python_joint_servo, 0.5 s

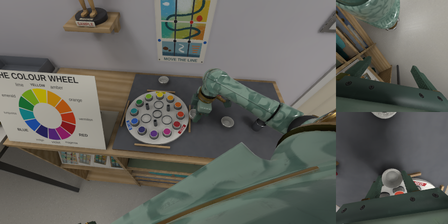R joints 6 45 -14 108 83 -104 2, 379 -336 859, 10 15 -98, -81 59 0, 52. L joints -24 14 -5 108 36 -86 43, 223 275 705, 10 -2 -99, -16 99 -4, 110. Torso joints 401. Base. Head -30 55. Camera 108 -36 1427, 50 -29 -82, -50 -87 0
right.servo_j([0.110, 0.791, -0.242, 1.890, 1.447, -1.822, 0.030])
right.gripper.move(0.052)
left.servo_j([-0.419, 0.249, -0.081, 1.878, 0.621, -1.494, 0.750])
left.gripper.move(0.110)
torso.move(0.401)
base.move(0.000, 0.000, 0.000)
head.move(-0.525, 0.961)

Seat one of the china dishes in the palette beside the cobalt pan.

right.servo_j([0.436, 0.741, -0.483, 1.923, 1.659, -2.182, 0.280])
right.gripper.move(0.042)
left.servo_j([-0.419, 0.249, -0.082, 1.877, 0.621, -1.492, 0.750])
head.move(-0.523, 0.961)
